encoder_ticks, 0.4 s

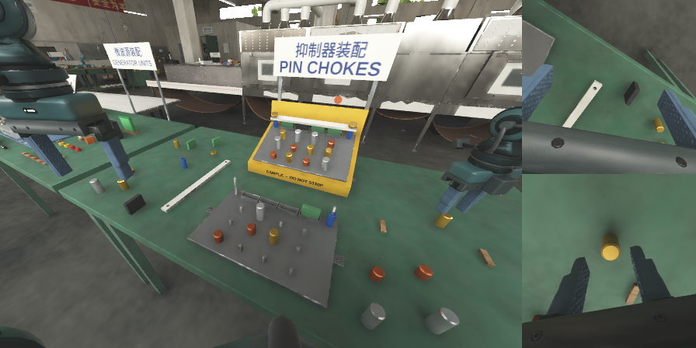R joints 120 65 -119 86 -78 90 7, 472 -433 915, -1 -1 -100, 18 -98 1, 44. L joints 144 69 -112 112 119 -110 45, 340 327 1060, 0 0 -100, 0 100 0, 110. Torso joints 280. Base. Head 6 34. Camera 117 9 1226, 82 8 -57, 10 -99 0
3415,2789,695,3026,1158,3075,2131,44,3691,2831,779,3325,3404,795,2560,110,280,0,0,2048,2114,2440

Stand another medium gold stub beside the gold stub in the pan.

3371,2799,691,3031,1150,3027,2126,35,3691,2831,779,3326,3404,795,2560,110,280,0,0,2048,2114,2440
